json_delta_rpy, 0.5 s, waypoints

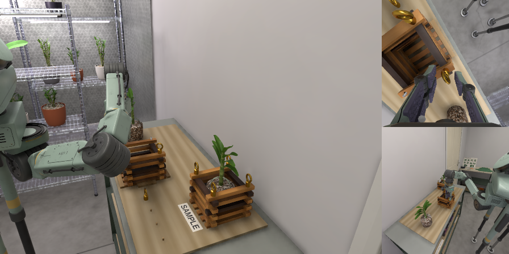R 531 59 985, 0 0 -100, -84 54 0, 36. Base. Camera 396 -921 1454, 37 84 -41, 92 -39 2

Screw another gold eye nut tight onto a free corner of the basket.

{"arm": {"position": {"x": 0.1, "y": -0.2, "z": 0.1}, "rotation": {"roll": 0.0, "pitch": 0.0, "yaw": -5.5}, "grip": 0.00}, "base": {"forward": -0.1, "left": 0.0, "turn_left": 0.0}}
